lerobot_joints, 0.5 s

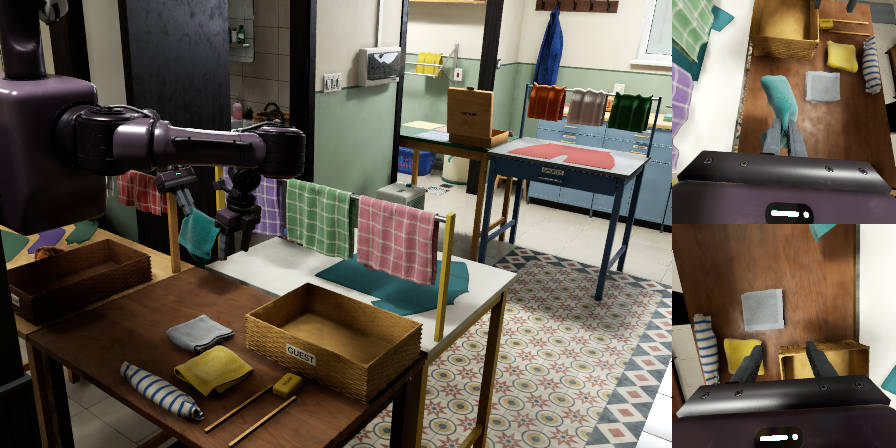R joints 86 46 -98 107 -70 -1 59, 450 -131 253, 0 21 -98, 100 1 0, 62. L joints 76 49 -85 85 -63 19 37, 538 148 273, 0 -57 -82, -100 -1 0, 9. Torso joints 901. Base. Camera -503 -1172 839, 75 57 -34, 61 -79 3
{"right_j1.pos": 85.5, "right_j2.pos": 46.0, "right_j3.pos": -97.6, "right_j4.pos": 106.8, "right_j5.pos": -70.0, "right_j6.pos": -0.6, "right_j7.pos": 59.5, "right_grip.pos": 57, "left_j1.pos": 75.5, "left_j2.pos": 49.2, "left_j3.pos": -84.6, "left_j4.pos": 84.9, "left_j5.pos": -63.0, "left_j6.pos": 19.5, "left_j7.pos": 37.0, "left_grip.pos": 8, "t1.pos": 901.1, "forward.pos": 0.0, "left.pos": 0.0, "turn_left.pos": 0.0}

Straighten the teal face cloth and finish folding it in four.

{"right_j1.pos": 85.0, "right_j2.pos": 41.5, "right_j3.pos": -97.2, "right_j4.pos": 102.2, "right_j5.pos": -69.5, "right_j6.pos": -0.2, "right_j7.pos": 59.5, "right_grip.pos": 57, "left_j1.pos": 74.3, "left_j2.pos": 48.6, "left_j3.pos": -85.2, "left_j4.pos": 83.1, "left_j5.pos": -61.9, "left_j6.pos": 19.4, "left_j7.pos": 35.7, "left_grip.pos": 6, "t1.pos": 901.1, "forward.pos": -0.1, "left.pos": 0.1, "turn_left.pos": 0.0}
